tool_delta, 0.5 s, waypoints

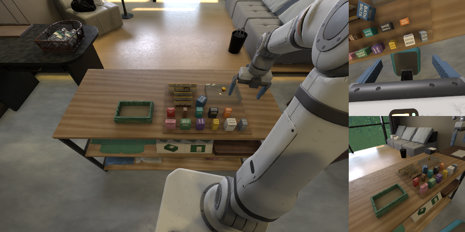R 307 478 452, 0 100 0, 98 0 -19, 110. Base. Camera 770, 0 82 57, 100 0 0

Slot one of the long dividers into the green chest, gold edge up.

R500502500500500500500 B550496617
